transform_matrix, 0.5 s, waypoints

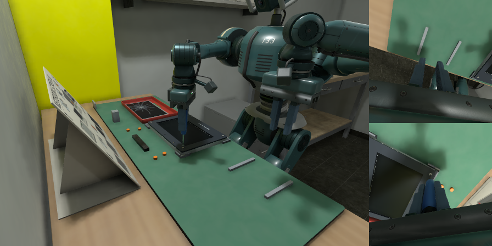R 506 123 115, 0 0 -100, 70 71 0, 17. L 374 360 182, 0 0 -100, 21 -98 0, 22. Base. Camera 793 647 392, -44 -80 -41, -88 48 2
right matrix: -0.710 0.705 -0.002 0.506 0.705 0.710 0.001 0.123 0.002 0.000 -1.000 0.115; gripper: 0.017
left matrix: 0.977 0.214 -0.001 0.374 0.214 -0.977 0.001 0.360 -0.001 -0.002 -1.000 0.182; gripper: 0.022
base: 0.000 0.000 0.000

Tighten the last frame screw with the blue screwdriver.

right matrix: -0.966 -0.259 -0.002 0.506 -0.259 0.966 -0.003 0.123 0.002 -0.002 -1.000 0.114; gripper: 0.000
